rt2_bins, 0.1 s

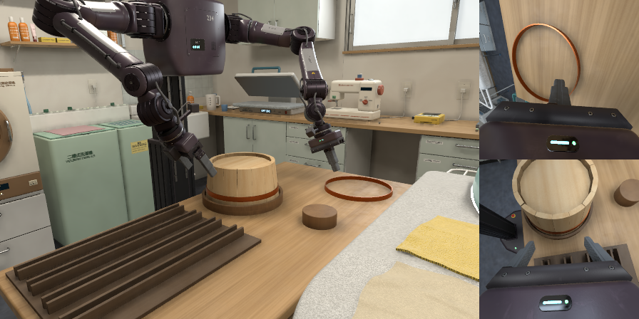R 410 -300 142, 5 57 -82, 100 -9 0, 100. L 593 163 62, 42 1 -91, -91 1 -42, 0. Base. Camera 1082 -892 401, -64 72 -26, 75 66 -3

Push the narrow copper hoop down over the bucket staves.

0 128 128 130 128 128 128 23 128 128 125 127 128 129 255 128 128 128
